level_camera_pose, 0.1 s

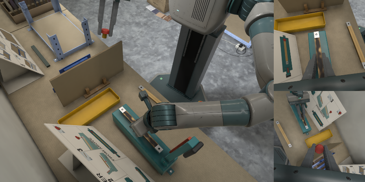R -105 486 598, -20 89 -42, -96 -26 -10, 28. L 11 761 371, -30 89 34, 76 0 65, 19. Base. Camera 862, 1 82 57, 100 -2 0
R474621399480589458404474490028 L503690343470589534576500565019 B500500500

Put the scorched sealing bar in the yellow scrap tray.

R474621400480589458404474490000 L502683343469589533573500568000
